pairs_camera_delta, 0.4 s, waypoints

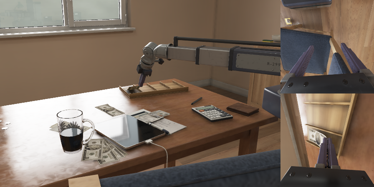R 3 -51 1559, -20 65 73, 32 75 -58, 1. L 364 283 617, 1 95 30, 50 26 -83, 80. Camera 1233, -1 -95 -30

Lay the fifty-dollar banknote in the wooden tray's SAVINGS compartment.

R: position x=+4 y=+24 z=+2 rotation rx=-11.0 ry=+1.1 rz=-4.5 grip=-1 | L: position x=+0 y=+0 z=+0
